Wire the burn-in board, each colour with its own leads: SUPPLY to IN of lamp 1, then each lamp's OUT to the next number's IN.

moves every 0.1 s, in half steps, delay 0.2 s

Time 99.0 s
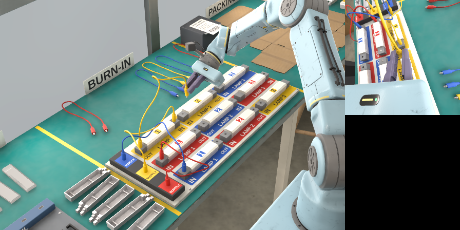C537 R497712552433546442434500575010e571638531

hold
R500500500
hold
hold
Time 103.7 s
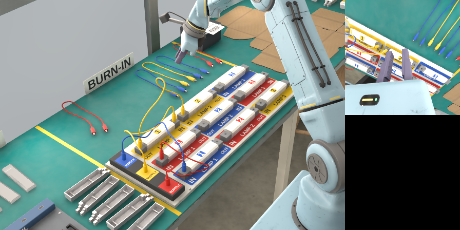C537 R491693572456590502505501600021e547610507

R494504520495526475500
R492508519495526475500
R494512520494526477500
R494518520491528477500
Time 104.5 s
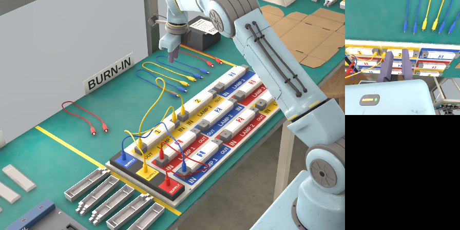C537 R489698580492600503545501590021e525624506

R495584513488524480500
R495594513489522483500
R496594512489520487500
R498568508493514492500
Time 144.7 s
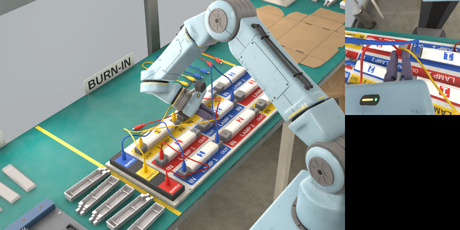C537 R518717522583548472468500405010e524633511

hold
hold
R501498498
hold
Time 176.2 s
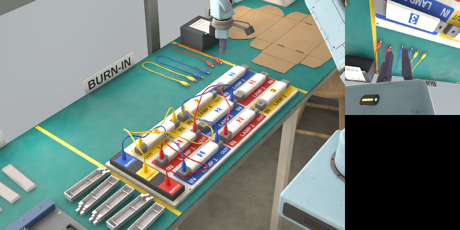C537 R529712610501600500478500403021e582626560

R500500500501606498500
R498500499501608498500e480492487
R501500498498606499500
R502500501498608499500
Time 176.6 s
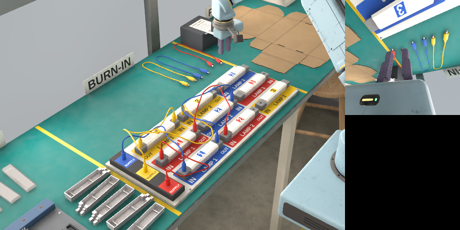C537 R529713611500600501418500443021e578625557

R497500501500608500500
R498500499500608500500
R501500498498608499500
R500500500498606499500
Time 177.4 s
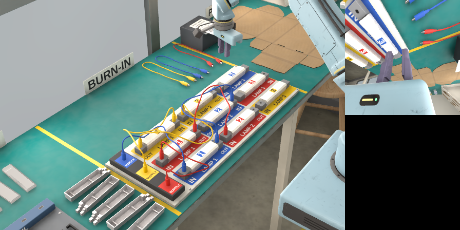C537 R529713611500600500451500587021e566623550

R498502499500608500500
R500500500498610499500
R501502503500606500500
R500518525502578501500
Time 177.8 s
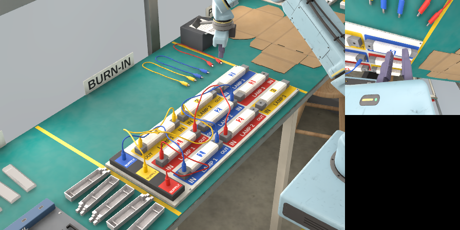C537 R529713611500600501530499595021e560623547

R501538550504544505500
R505552573506532505500
R505554577510530507500
R501548566511524506500
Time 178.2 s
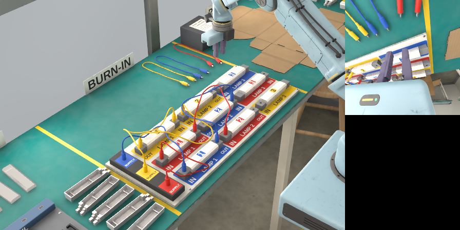C537 R529717617499600502579500562021e555630548

R503536554509518505500
R500518530505510503500
R502506510
hold
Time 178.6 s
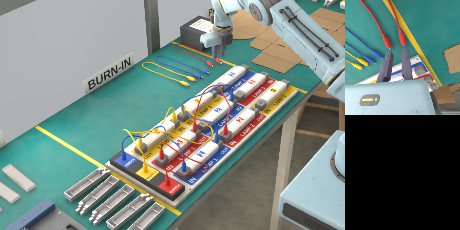C537 R530727631496600508589500545021e555644556

hold
hold
R501512507502496501500
R501524512504492502500
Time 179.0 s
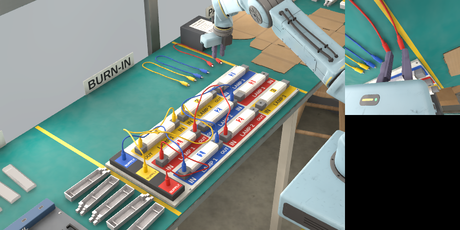C537 R530727632495599510590500544021e555645556

R502528513504492502500
R500522509504494502500
R499518506
R501514503
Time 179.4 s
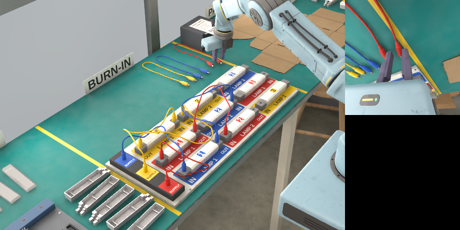C537 R530732635494599512587500549021e556649558

R502506501
R500502500
R500502500500500500479
hold
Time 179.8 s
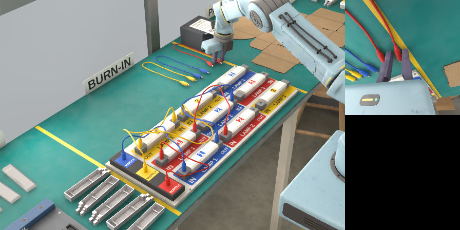C537 R530734635494599512587500549021e556650559

hold
hold
hold
hold
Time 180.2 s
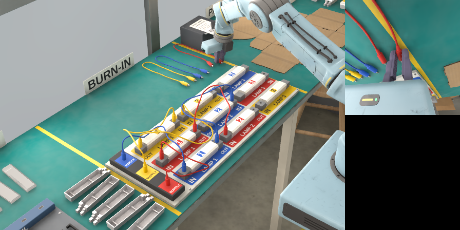C537 R530734635494599512587500549011e556650559

hold
hold
R499488497500490500500
R501478494500482500500e515476501
R501478494500482500500
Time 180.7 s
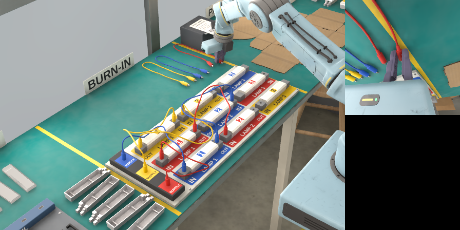C537 R530734635494599512587500550010e556649559

R503486495500484500500
R500494491498476499500
R502498488498468499500
R504500488498464499500
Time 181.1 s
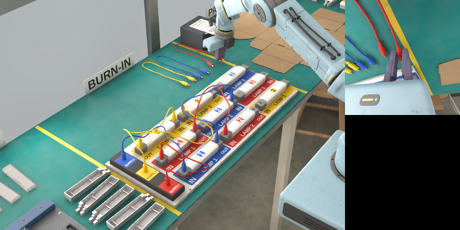C537 R530730634492599511579499562010e559645559

R504498488500462500500
R503500486500464500500
R503500486498464499500
R505500487498462499500
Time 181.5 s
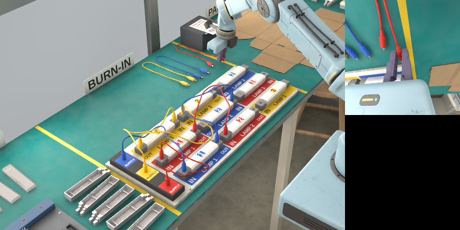C537 R531730631490599508559499581010e562642559

R504500488500464500500
R502504488500464500500
R502508488498464499500
R504514488498468499500
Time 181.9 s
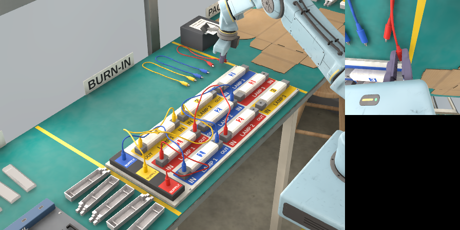C537 R532730628489599504533499594010e565641560

R501518489500472500500
R501516494500482500500
R502510496500490500500
hold
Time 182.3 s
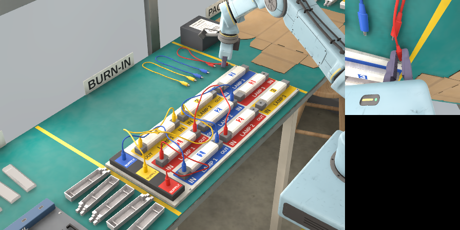C537 R532733625489599501510500599010e566641561

R501504498500498496510
R500502500498498486506
R499498502498500474500
R499498502498500470500
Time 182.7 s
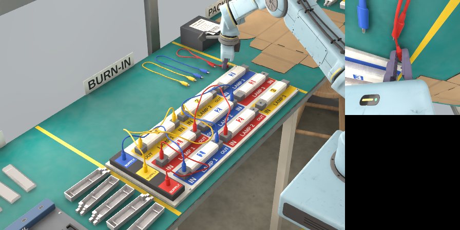C537 R533735625492600501507500600017e565643561

R500500500498500470500
R502502501498500470500
R502500501498500470500
R500500500498500470500
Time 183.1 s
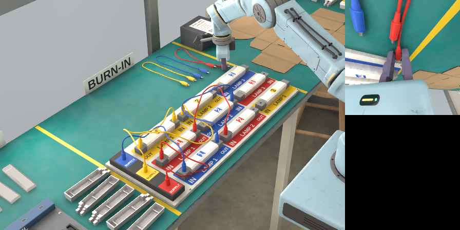C537 R532734625511599499507500600017e557649559

R500500500499500468500
R501504498499500468500
R499504497497500471500
R499504497498500483500
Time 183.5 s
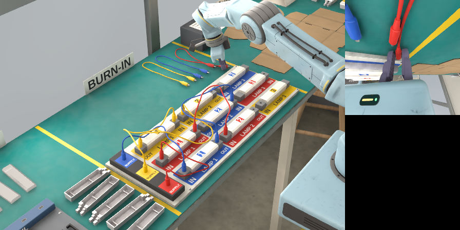C537 R533734626534594498507500600017e550660558

hold
R501506498500500500492
R500506500500500500492
R502506501500500500492
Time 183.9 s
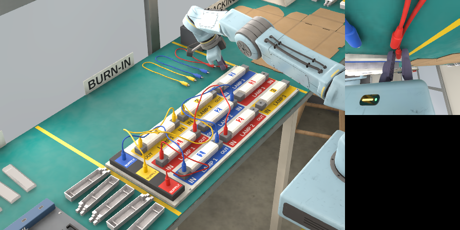C537 R532734625547588497507499600017e548671558

R501506503500500500494
R501506503499500502494
R501506503499500502495
hold
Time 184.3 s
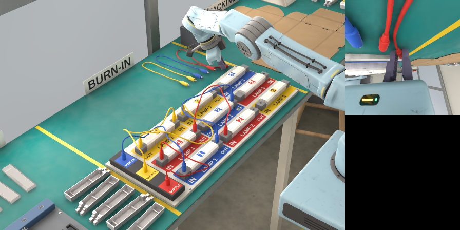C537 R532734625547588497507499600011e548671558

hold
hold
hold
R504488497501498503500
R505472491501498507500
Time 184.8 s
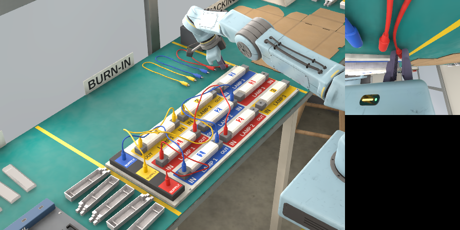C537 R532734625547588497507500600010e548671558

R504460484501498512500
R504462479501496516500
R503464472501496519500
R506464467501496521500
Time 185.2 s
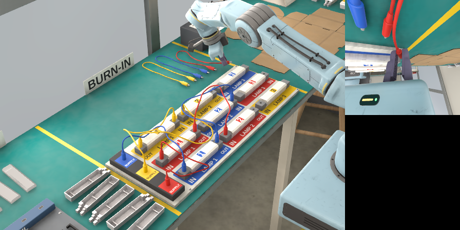C537 R533727622540592498505500600010e548654554

R507464461500494525500e534398477
R509462457501492528500e546396477
R509456453499492531500
R509456448498492533500
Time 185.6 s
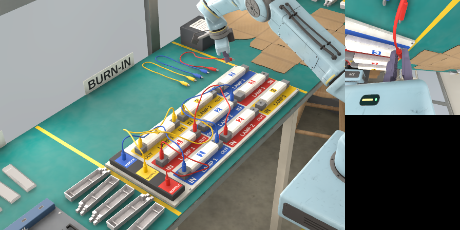C537 R535720615525597500501499600010e552637550

R510454447498492533500
R510452447498492533500
R510454447496492534500
R511454445495492536500
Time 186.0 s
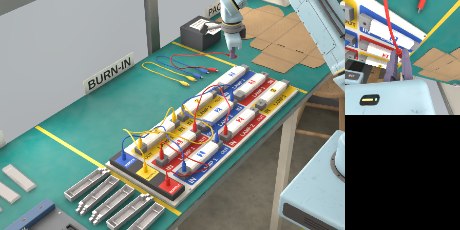C537 R537709602497600501494499600010e569612542

R511452445497492537500
R510452447496492534500
R511450445495490536500
R511452445495490536500
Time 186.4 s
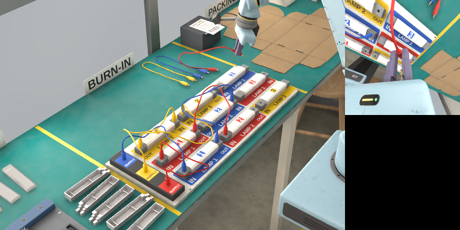C537 R540699589471596497488499599010e586599536

R510458447493492535500
R510462447493492535500
R512464447493492535500
R511470449492492532500
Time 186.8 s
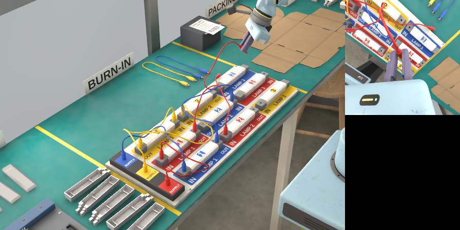C537 R542690577448585491482499598010e602593531

R511476449492490532500
R513482450492490532500e556502500
R513492450492492532500
R512506452490492531500
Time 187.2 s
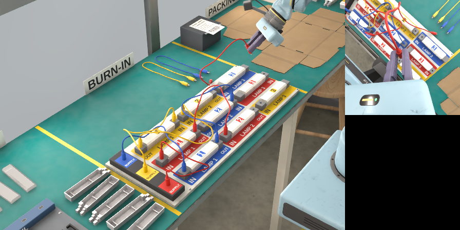C537 R545684565430570483475499597010e614591528

R509532457492494528500
R509558462494494524500
R509578466493494521500
R509590471493496517500
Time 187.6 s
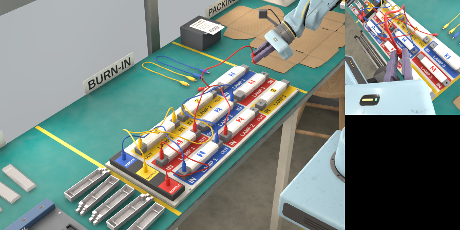C537 R547689556419554476471499596010e622595533

R509596471493496517500e557616593
R509590471496496516500e557624582
R506574476496496512500e541606560
R505556482495496509500e527580539
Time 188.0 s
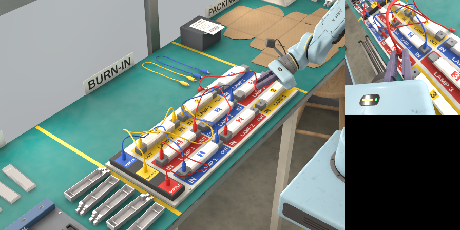C537 R549711549413539470467499594010e637623558

R503530490e513542518
R502510496e502512505
Re497500501
hold
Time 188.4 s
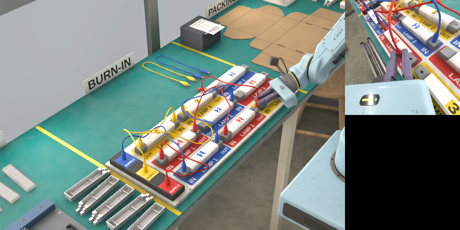C537 R550719546412535468466500594010e641634563

hold
R496504512
R492510520501500503500
R492512520
R494510515
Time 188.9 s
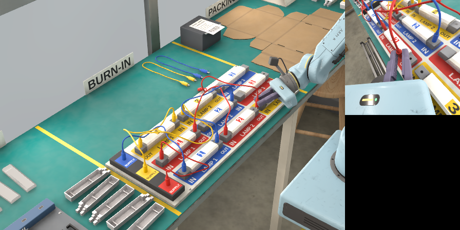C537 R549719548412535468466500594010e640636564

R497508510
R499510506
R499508502
R498508499
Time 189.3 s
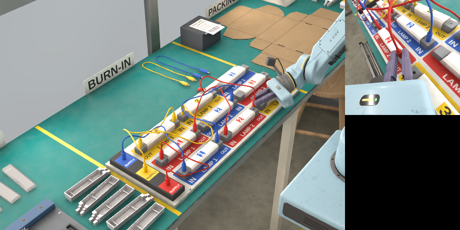C537 R548721550412534468465499594010e639637565

R501510498
R500514500
R500520500
R500524500
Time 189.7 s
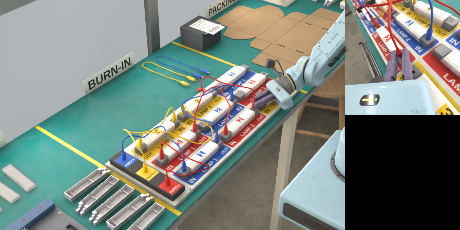C537 R548723551412534468465499594010e639639566

R500520500
hold
hold
R500510500
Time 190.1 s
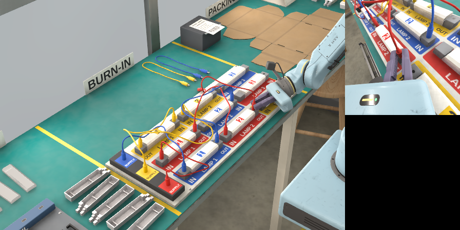C537 R548725551411532468466499594010e640642567

R500502500503500495510
R500500500
hold
hold
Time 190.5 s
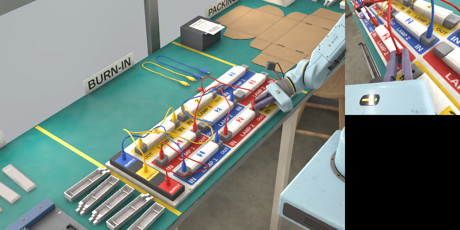C537 R548725551411533468466499594018e639642567

hold
hold
R519480510499498497500
R536456521500492496500
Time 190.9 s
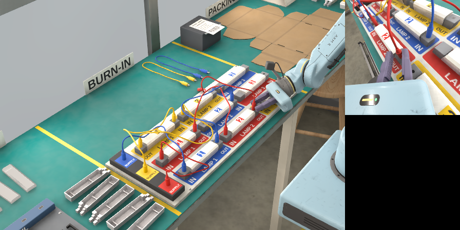C537 R548725551412534468466499594021e639641567

R526430520505484491500
R499412515507476486500
R483402511509472482500
R479400509509470482500
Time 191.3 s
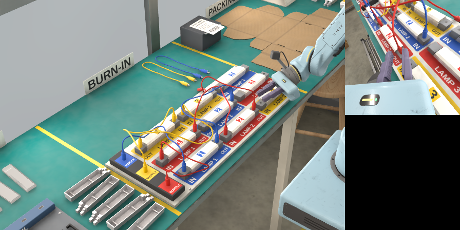C537 R553716554415538463460499592021e636627561

R479408509511470483500
R478422511514470482500
R476448512514468482500
R476476512513468484500
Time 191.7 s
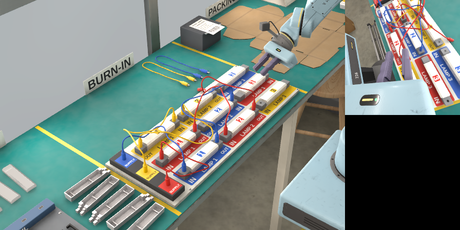C537 R548692557433554449439499579021e617602544

R477494513514470487500
R477498513515470488500e466508509
R477502513518470487500
R479502514520470488500
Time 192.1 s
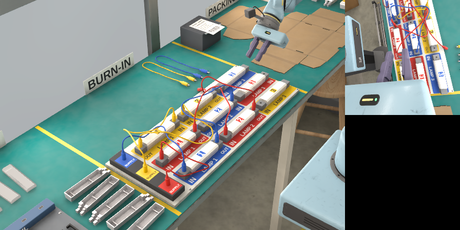C537 R544687559451565442424500564021e610601543

R477502513519468490500
R479504514518470491500
R478504516520470492500
R476502515522468493500
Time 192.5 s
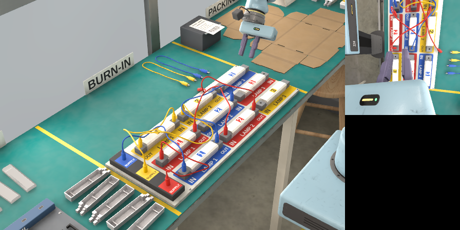C537 R539687562471577443410500544021e601603544

R476502515522470493500
R477502517522470493500
R477502517521470495500
R476502517522470498500
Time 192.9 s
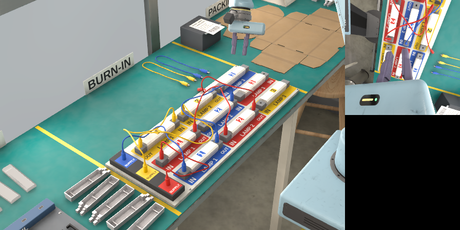C537 R533688566490588453402500519021e591604544

R476502517522470500500
R477502517522470500500
R476502519521470502500
R475504518521470502500e485504499
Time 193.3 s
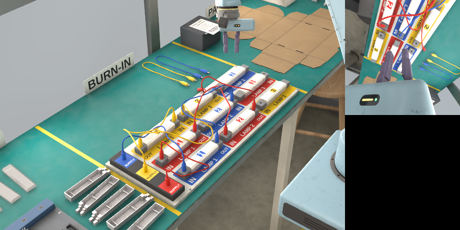C537 R529688570500594465400500499021e586605543

R475506518521470504500
R473512517520470506500
R473530517521470507500
R473554517521470507500
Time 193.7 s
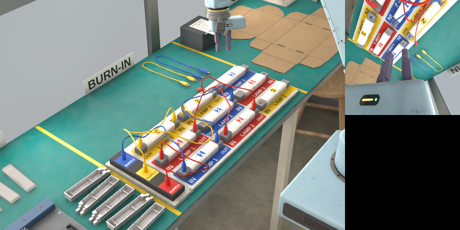C537 R523689574505598483404500472021e581606542

R472580519520470508500
R473596517519472510500
R473604517519472512500
R474600516517472511500e477548531
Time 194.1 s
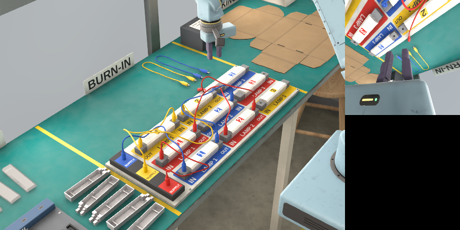C537 R517700578502600497412500453021e577609544

R479584514513478509500e481544528
R484562510511484508500
R491534504506490505500
hold
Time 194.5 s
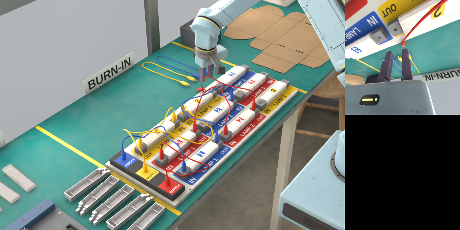C537 R511721581493599508423500436021e572619551

R502502501
hold
hold
R498502504497512496500
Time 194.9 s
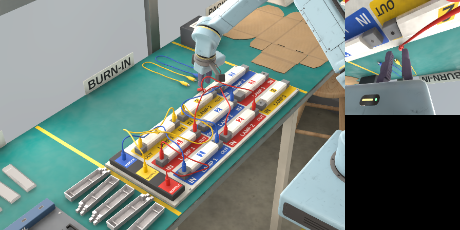C537 R510725582491599510426500433021e571621552

R494504508494524495500
R489508508492528494500
R491510509491528495500
R493514510491530495500
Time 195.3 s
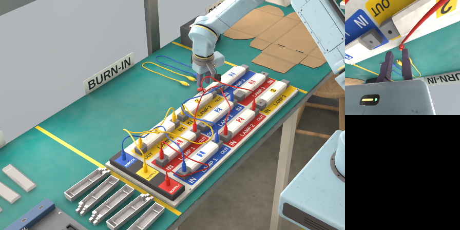C537 R509726583494600508419500442021e569623552

R492516507491526495500
R494520503495518497500
R496524503496512498500
R499518502
